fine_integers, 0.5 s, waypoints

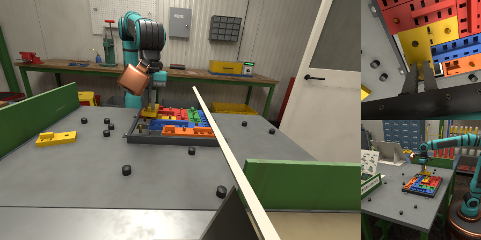R 565 -20 103, 0 1 -100, 41 91 1, 11. Camera 1130 -166 303, -83 40 -39, 40 91 7
56513,-2019,10270,-6589,-30713,-141,1114

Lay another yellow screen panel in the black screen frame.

55719,-4564,9143,-5949,-30864,-17,39
